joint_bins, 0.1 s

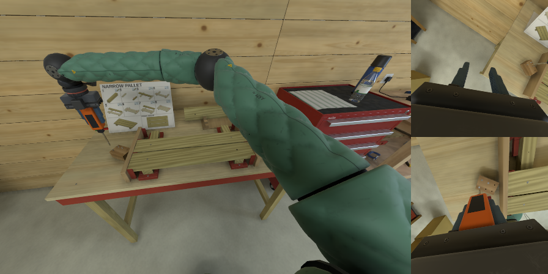R joints 103 -10 -93 71 -78 88 77, 714 385 227, 2 0 -100, 7 -100 0, 42. L joints 92 109 -71 130 -99 81 41, 499 661 303, 51 18 -84, 34 -94 0, 46. Torso joints 602. Base. Head -9 39. Camera 144 -4 552, 76 -12 -63, -16 -99 1

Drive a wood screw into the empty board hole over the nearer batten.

127 128 128 128 128 127 128 74 128 128 128 128 128 128 128 106 128 128 128 128 128 128
